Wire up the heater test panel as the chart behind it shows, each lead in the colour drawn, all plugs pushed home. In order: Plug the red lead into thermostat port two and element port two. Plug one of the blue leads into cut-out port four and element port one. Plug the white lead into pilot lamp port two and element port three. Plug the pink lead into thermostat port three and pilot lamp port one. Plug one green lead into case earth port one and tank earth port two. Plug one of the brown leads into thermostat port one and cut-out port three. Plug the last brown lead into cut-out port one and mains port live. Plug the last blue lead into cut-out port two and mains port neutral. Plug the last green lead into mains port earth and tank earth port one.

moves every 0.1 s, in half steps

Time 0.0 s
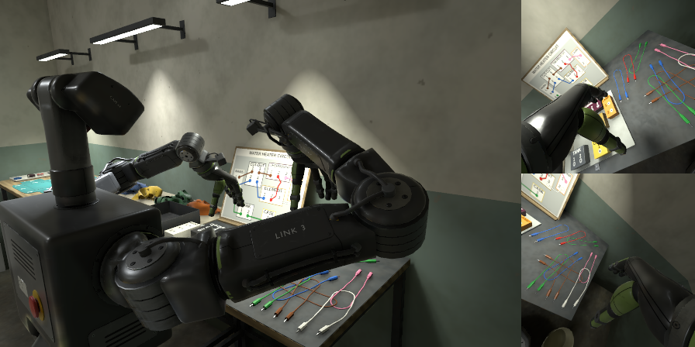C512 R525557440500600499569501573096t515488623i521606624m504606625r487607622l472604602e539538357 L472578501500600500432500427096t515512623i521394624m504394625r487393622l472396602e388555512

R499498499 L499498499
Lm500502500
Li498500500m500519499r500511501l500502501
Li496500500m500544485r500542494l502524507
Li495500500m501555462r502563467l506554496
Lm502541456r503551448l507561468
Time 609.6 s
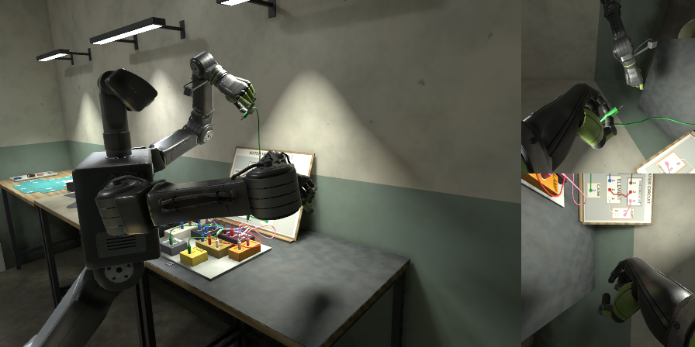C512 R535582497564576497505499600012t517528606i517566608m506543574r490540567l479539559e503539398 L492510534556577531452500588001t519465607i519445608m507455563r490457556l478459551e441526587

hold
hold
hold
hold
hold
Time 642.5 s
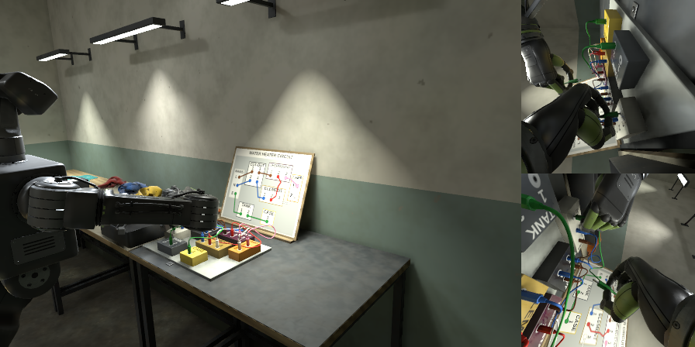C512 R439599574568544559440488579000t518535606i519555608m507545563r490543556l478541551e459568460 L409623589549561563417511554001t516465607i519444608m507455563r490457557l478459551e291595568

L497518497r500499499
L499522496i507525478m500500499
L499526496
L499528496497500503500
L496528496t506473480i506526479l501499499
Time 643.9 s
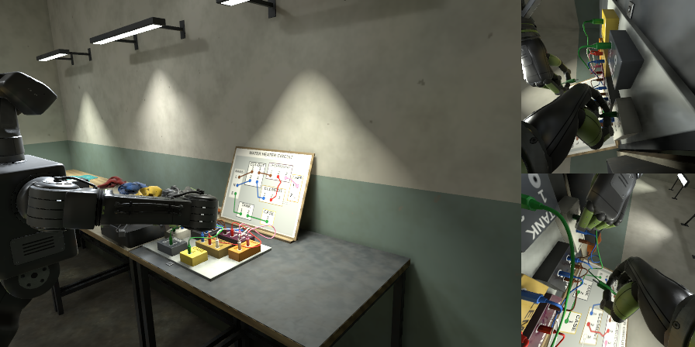C512 R439600574568544559440488579000t518535606i519555608m507545563r490543556l478541551e459568461 L409625589549561562417512554000t514464606i519444608m507455562r490456556l478458550e291595568

L497502497t504489494i502513493
Lt502496498i501505498
Lt500501500i500499500
Lt499503500i498497500
L499502499t500505501i499495499
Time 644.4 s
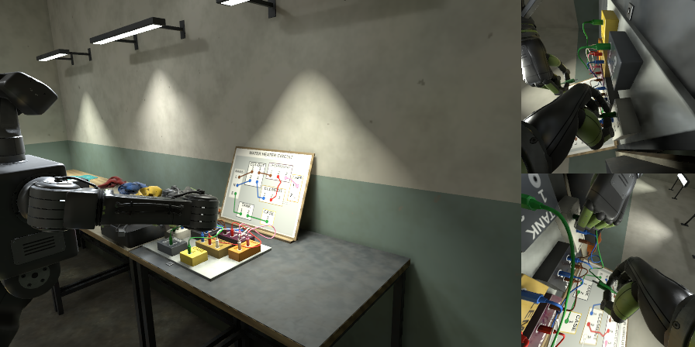C512 R439600574568544559440488579001t517534606i519555607m507545563r490543556l478541551e459568460 L408626589549562562417511554003t514466606i519441609m507455562r490456556l478458550e291595568

Lt501510501i498490499m500501505r500502503l500502504
Lt502505500m500501506r500501503l500501503
Lt502502500i499495500m500500506r500501505l501502505
Lt502499500i500500499m500500506r500501503l500501502
Li500501500m500500505r500503504
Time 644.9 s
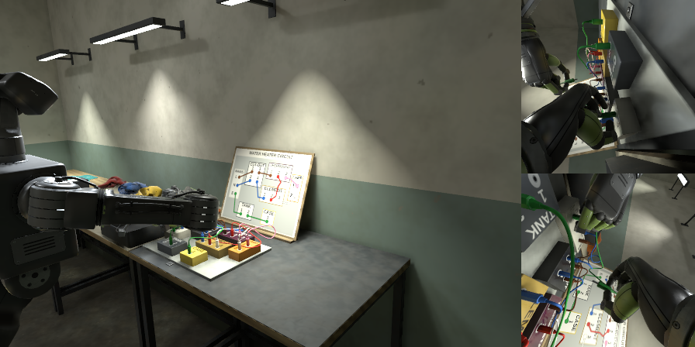C512 R439600574568544559440488579001t517534606i519555607m507545563r490543556l478541551e459568460 L409626589549561562417511554012t516472607i517433607m507456571r490459561l478460555e291595568

Li500501500m500500504r500502504l500500502
Lr500501504
L500496497m499500502
L493484490r500499502l500500502
R499498499500502500500 L487470482
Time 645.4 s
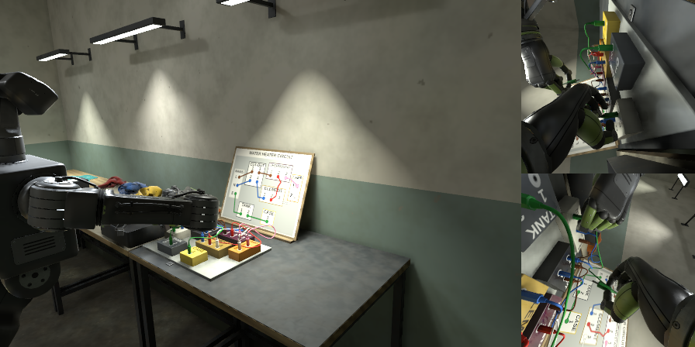C512 R439600574568544558440488579001t517534606i519555607m507545563r490543556l478541551e459568460 L407623588549561562417511554012t517472607i517434608m506456574r490460566l478460558e290595568

R490492496499506501500 L484456479503508497500
R482484493497512503500 L486444483506518497500
R469476489497522506500 L491440494508524494500l501501501
R459474488496528507500 L499442504508530491500
R460480486494526509500e478492545 L499448513508528491500e490430527
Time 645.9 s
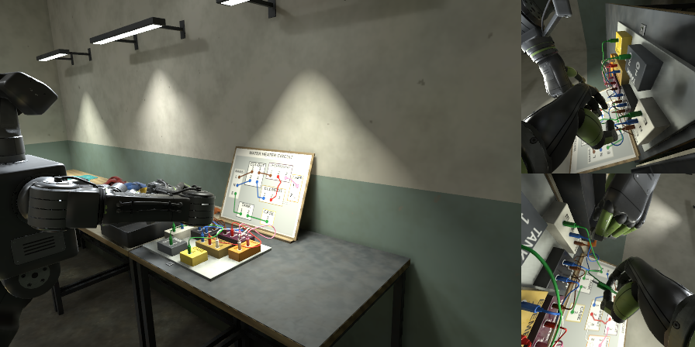C512 R432595572575549544455488589001t517534606i519555607m507545563r490543556l478541551e456567467 L406608586564554554430511571012t517472607i517434608m506456574r490459566l479461560e285581574

R467488488496524507500e478494540 L495452520507522493500e490458513
R467494488497524506500e475502540 L489454523506520494500e489490500
R462506485497526509500 L471450541504520493500e480514489
R456518485497530511500 L457454558504520493500
R453530485497532511500 L467466557506520491500
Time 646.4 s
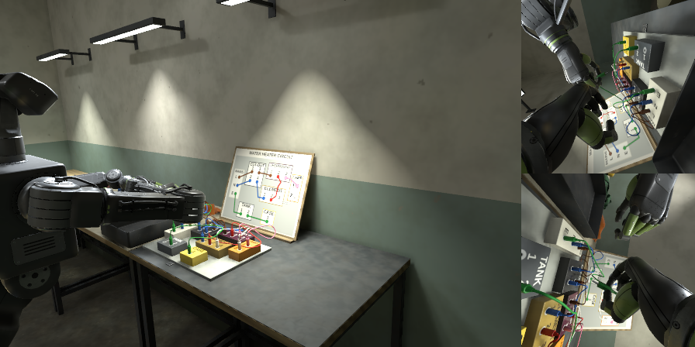C512 R422598568579557523480488597001t517534606i519555607m507545563r490543556l478541551e447569479 L399596597576548544445511583012t517472607i517434608m506456574r490459566l479461560e281578574

R457542483499530510500 L493486535504518493500
R463554481499524507500 L532506495503512494500
R469560478499516504500 L560518461503508497500
R477558478 L556518457
R483552480e487526499 L535510470501502499500
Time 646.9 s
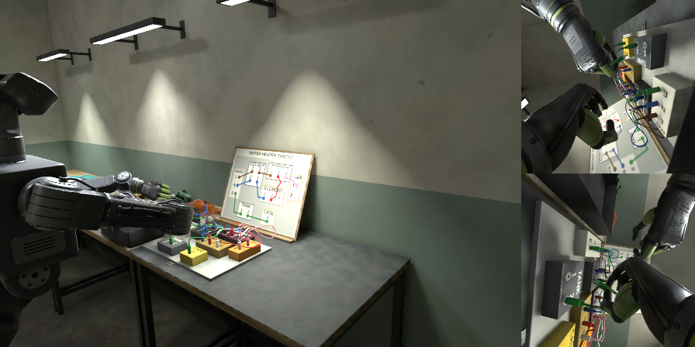C512 R413613562579561510496489599001t517534606i519555607m507545563r490543556l478541551e437580484 L409599594582544537454511588012t517472607i517434608m506456574r490459566l479461560e290584574

R486542483e491518497 L515502484
R489530489e491516497
R494516494e496510499
Re497506500
Rt502509497
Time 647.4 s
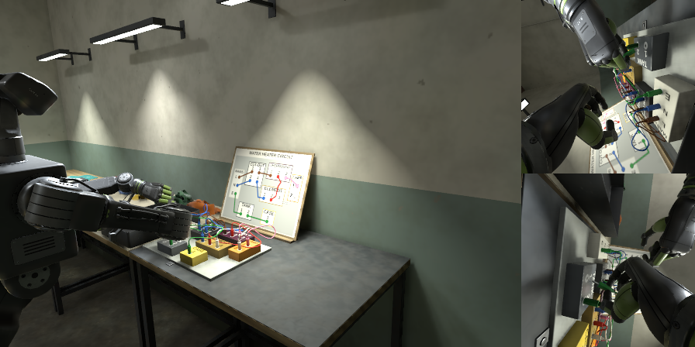C512 R411619561579561510496489599001t517534606i519555607m507545563r490543556l478541551e436584484 L410599593582544537454512588012t517472607i517434608m506456574r490459566l479461560e291585574

R501496496
L499498496
hold
L500498497
hold
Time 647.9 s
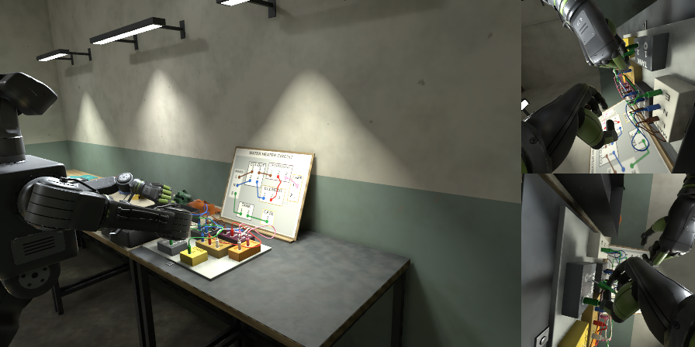C512 R411619560579561510496489599001t518534607i519555607m507545563r490543556l478541551e436584484 L410600593582544537454512588012t517472607i517434608m506456574r490459566l479461560e291585574

hold
hold
R499506499
R496512501
R497510500
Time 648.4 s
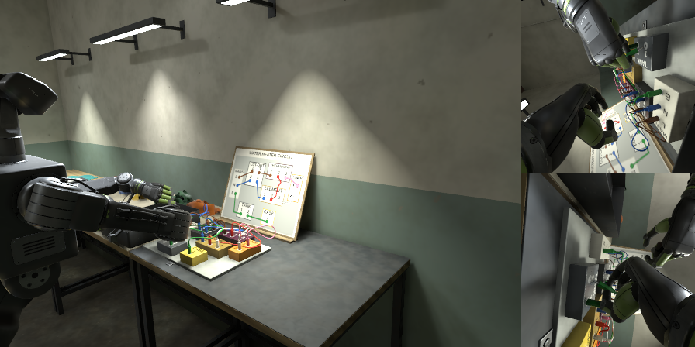C512 R411621561579561510496489599001t518534607i519555607m507545563r490543556l478541551e435584484 L410600593582544537454512588012t517472607i517434608m506456574r490459566l479461560e291585574

R499504499
R499502499
R496504499
R494506497
R496504496
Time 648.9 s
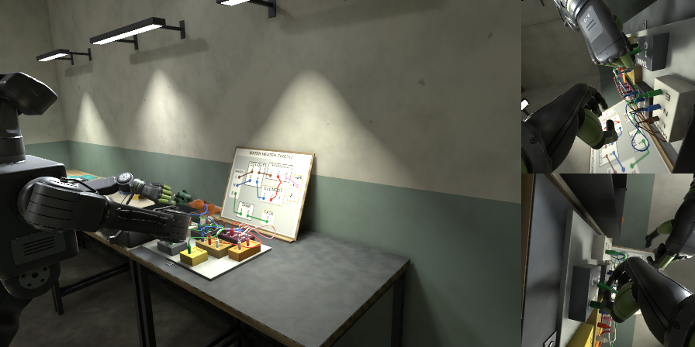C512 R410622561579561510496489599001t517534607i519555607m507545563r490543556l478541551e434585484 L410600593582544537454512588012t517472607i517434608m506456574r490459566l479461560e291585574

R497504497
hold
hold
Rt503510496i502491495
hold
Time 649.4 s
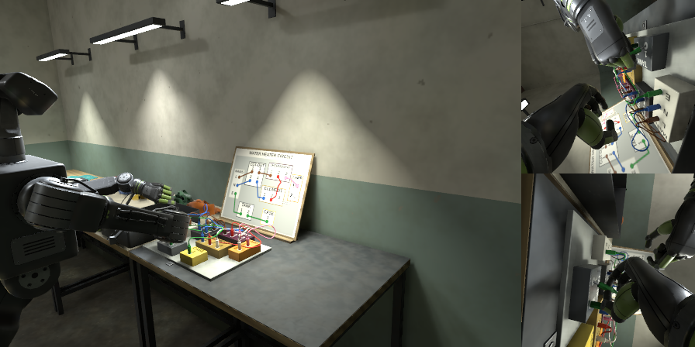C512 R410622561579561510496489599001t517534607i520555608m507545563r490543556l478541551e434586484 L410600593582544537454512588012t517472607i517434608m506456574r490459566l479461560e291585574

R497502497500500500500
hold
hold
hold
hold
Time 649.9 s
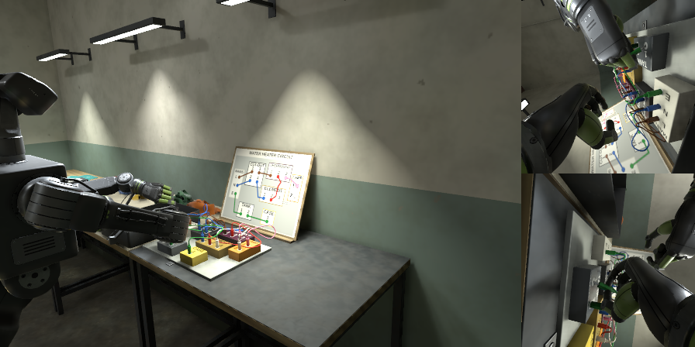C512 R410622561579561510496488599000t516535607i520555608m507545563r490543556l478541551e434586484 L410600593582544537454512588012t517472607i517434608m506456574r490459566l479461560e291585574

hold
hold
hold
hold
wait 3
Rt504509495
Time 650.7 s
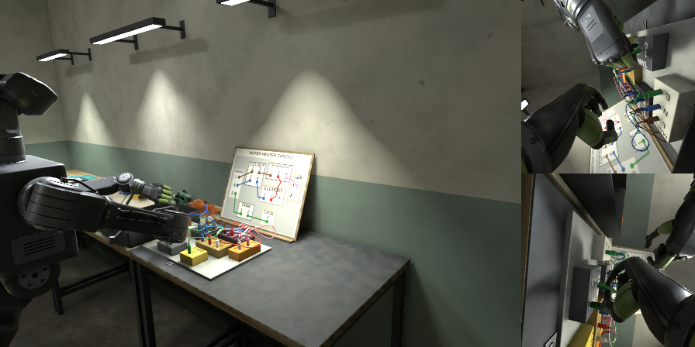C512 R410622561579561510496488599000t516535607i520555608m507545563r490543556l478541551e434586484 L410600593582544537454512588012t517472607i517434608m506456574r490459566l479461560e291585574

hold
hold
hold
hold
hold
